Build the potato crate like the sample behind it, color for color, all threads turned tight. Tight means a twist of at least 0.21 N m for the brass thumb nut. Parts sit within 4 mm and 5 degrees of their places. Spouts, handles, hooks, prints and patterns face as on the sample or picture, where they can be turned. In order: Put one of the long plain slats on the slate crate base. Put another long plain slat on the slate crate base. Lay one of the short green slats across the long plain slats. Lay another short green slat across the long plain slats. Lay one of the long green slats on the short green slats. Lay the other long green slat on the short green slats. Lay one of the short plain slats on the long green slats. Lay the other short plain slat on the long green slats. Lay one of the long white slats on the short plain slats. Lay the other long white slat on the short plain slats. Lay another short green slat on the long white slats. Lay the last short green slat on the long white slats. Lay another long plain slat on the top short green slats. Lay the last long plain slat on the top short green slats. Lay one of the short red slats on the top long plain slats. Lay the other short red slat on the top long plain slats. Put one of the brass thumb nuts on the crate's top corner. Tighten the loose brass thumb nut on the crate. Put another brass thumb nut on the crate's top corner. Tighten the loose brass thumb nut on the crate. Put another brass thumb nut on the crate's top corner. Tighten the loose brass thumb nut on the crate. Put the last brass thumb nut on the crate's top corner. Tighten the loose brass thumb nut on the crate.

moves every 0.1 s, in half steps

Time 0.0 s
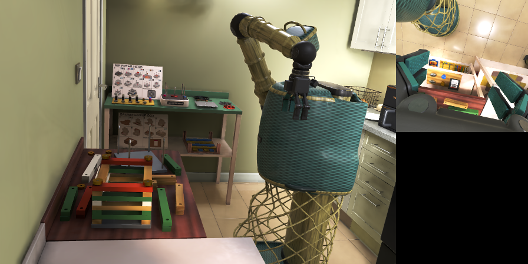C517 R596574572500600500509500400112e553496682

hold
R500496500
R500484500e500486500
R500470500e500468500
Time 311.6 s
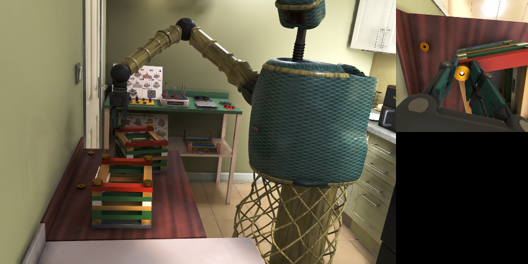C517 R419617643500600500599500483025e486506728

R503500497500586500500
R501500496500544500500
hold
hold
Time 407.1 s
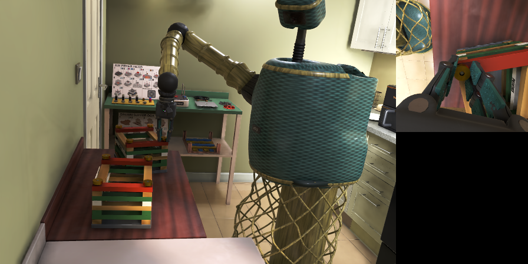C517 R474617610500600500401500515025e477513721

R501500498500602500500
R501500498500604500500
R501500498500604500500e506480496
R501500498500604500500
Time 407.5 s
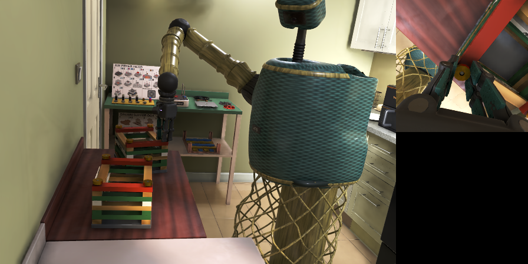C517 R474617610500600500441500581025e478508718

R501500498498604499500
R503500499500604500500
R503500499500604500500
R501500498500604500500e509474486
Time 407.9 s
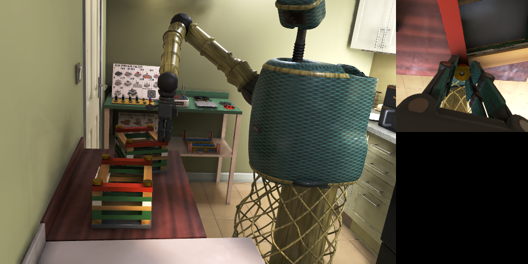C517 R474617610500600500517500599025e480501715

R501500498500604500500
R503500499500606500500
R503500499500604500500
R503500499500604500500
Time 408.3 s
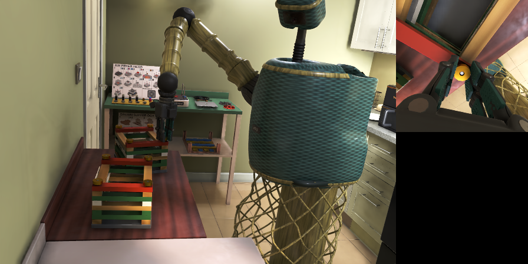C517 R474617610500600500582500557025e483494711

R503500499500606500500
R501500498500590500500
R501500498500546500500
R501500498500512500500
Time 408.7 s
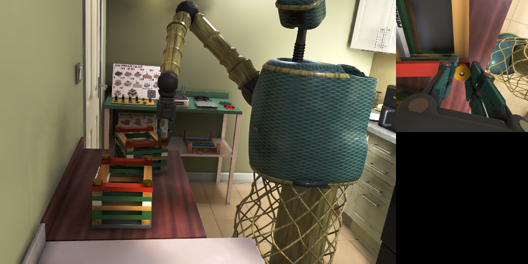C517 R474617610500600500600500509025e486487705

hold
hold
R501500498500500500512
hold
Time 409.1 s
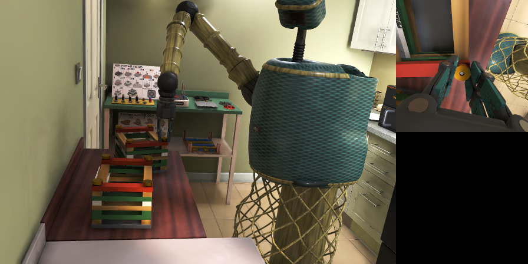C517 R474617610500600500600500509030e486487705

hold
hold
R502500501500484500500
R502500501500442500500
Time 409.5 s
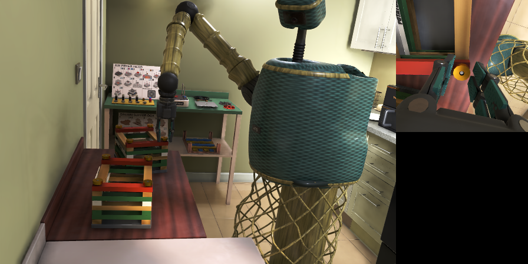C517 R474617610500600500598500520037e486487705

R500500500500408500500
R500500500500398500500e480544531
R500500500500396500500
R501500498500394500500
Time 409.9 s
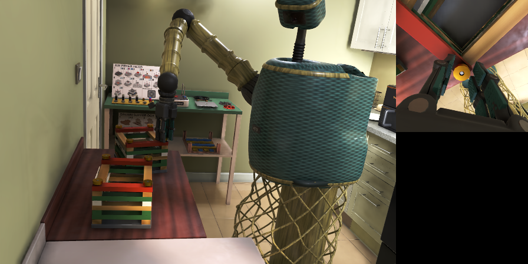C517 R474617610500600500556500583037e482496712

R501500498500396500500
R500500500500396500500
R500500500500396500500e488536521
R500500500500396500500
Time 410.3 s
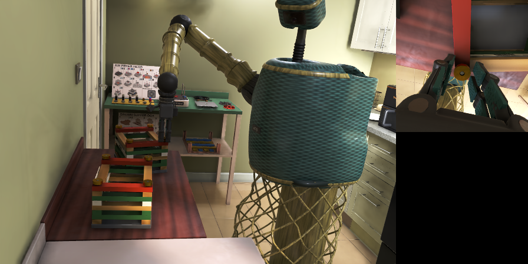C517 R474617610500600500480500598037e480503716

R501500498500396500500
R501500498499394502500
R502500501499394502500
R502498501500396500500e491530512
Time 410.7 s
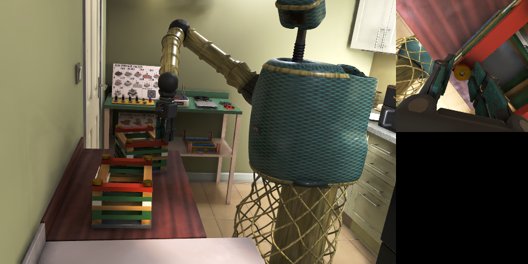C517 R474617610500600500415500553037e478509719

R500500500500398500500
R499500497500400500500
R501500498500400500500
R501498498500400500500
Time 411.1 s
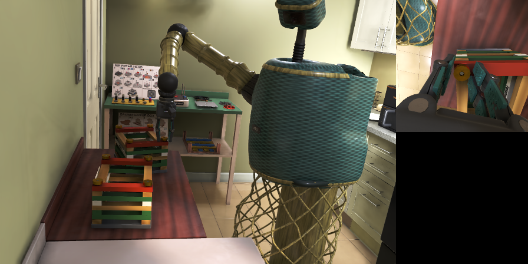C517 R474617610500600500402500479037e477514721

R500500500500400500500
R500500500500400500500e493524506
R500500500500400500500
R503500499500400500500
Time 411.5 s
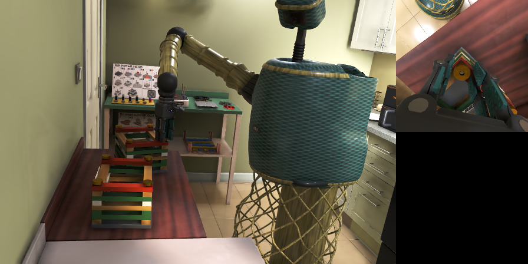C517 R474617610500600500444500417037e475518723

R503500499500400500500
R501500498499402502500
R500500500499404502500
R500500500502436501500
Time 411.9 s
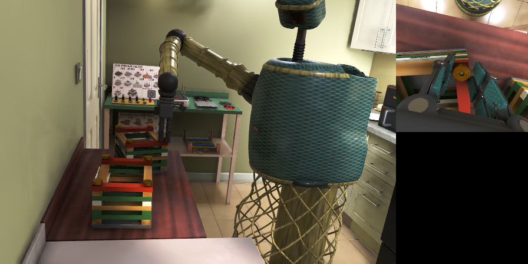C517 R474617610500600500512500401037e475521724

R500500500500476500500
R501500498500496500500
R503498499500500500463
hold
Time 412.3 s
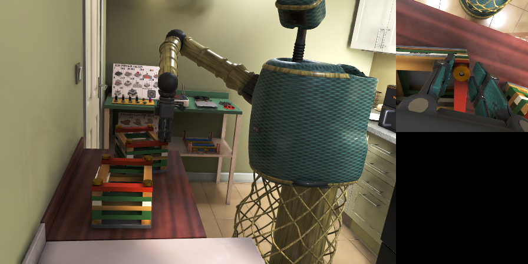C517 R474617610500600500517500401034e474522724

hold
R500500500
R500500500500502500500
R501500498500534500500e499502502
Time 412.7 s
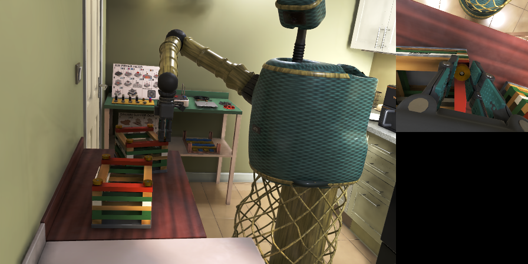C517 R474617610500600500513500401025e475521724

R501500498500574500500
R501500498500594500500
R501500498500598500500
R500500500500600500500
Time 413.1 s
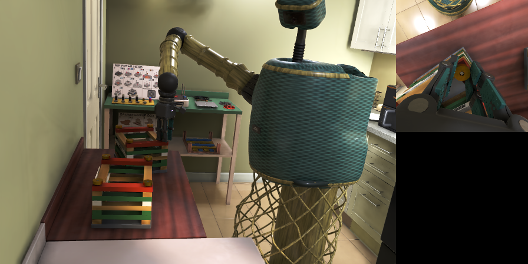C517 R474617610500600500445500416025e475519723

R500500500500600500500e504488495
R500500500500600500500
R501500498500600500500
R501500498500598500500
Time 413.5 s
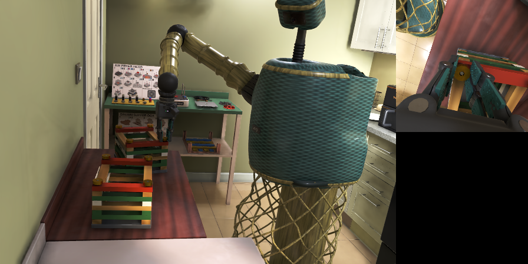C517 R474617610500600500405500469025e476515721

R501500498500598500500
R501500498500600500500
R501500498500604500500e504484495
R501500498500604500500
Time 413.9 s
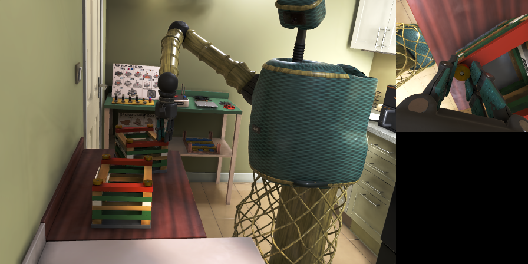C517 R474617610500600500415500552025e477511720

R501500498500604500500
R503500499500604500500
R503500499498606499500
R503500499500604500500
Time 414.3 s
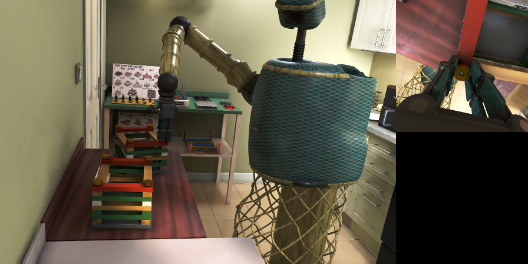C517 R474617610500600500477500597025e479505717

R503500499500604500500e507476486
R501500498500606500500
R501500498500606500500
R501500498500604500500
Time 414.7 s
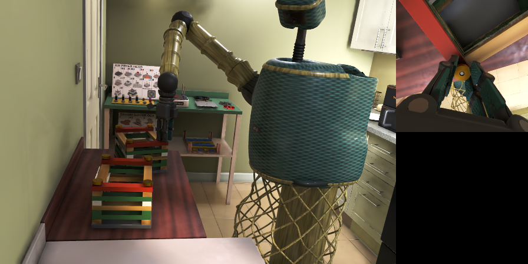C517 R474617610500600500554500584025e481499713

R501500498500604500500
R501500498500604500500
R501502498500606500500e514464473
R501500498500588500500e516464470
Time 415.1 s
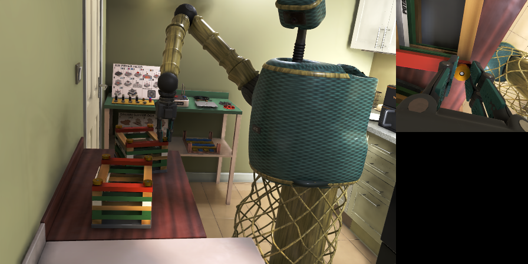C517 R474617610500600500598500521025e485490708

R501500498500546500500
hold
R501500498500502500500
hold
